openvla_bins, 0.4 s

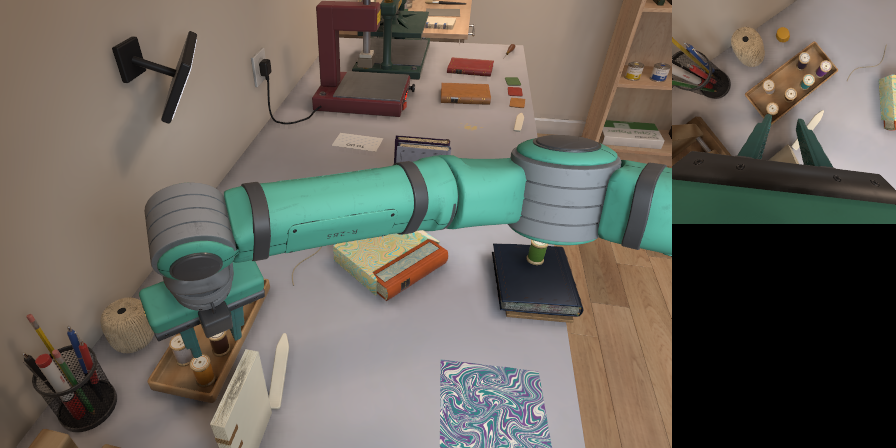R -168 158 671, -12 55 82, 87 -34 36, 46. Camera 658, -4 -78 -62

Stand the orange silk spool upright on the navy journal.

109 144 138 126 127 127 92
